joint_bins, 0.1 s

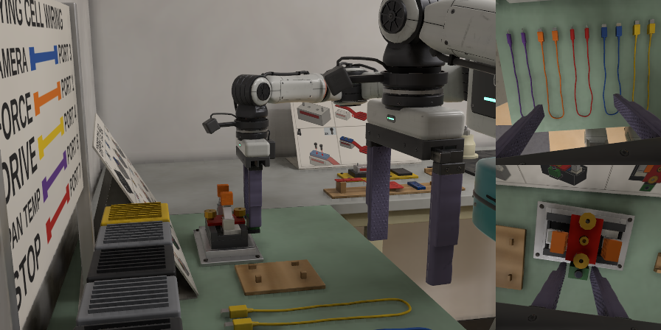R joints 82 50 -81 91 84 -93 35, 505 -285 61, 0 0 -100, 9 -100 0, 44. L joints 103 58 -84 120 -76 101 -107, 373 240 181, 0 0 -100, 17 -99 0, 128. Torso joints 331. Base. Camera 596 852 420, -7 -97 -21, -100 8 -2

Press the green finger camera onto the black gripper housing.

128 128 128 128 128 128 128 88 128 128 128 128 128 128 128 255 128 128 128 128
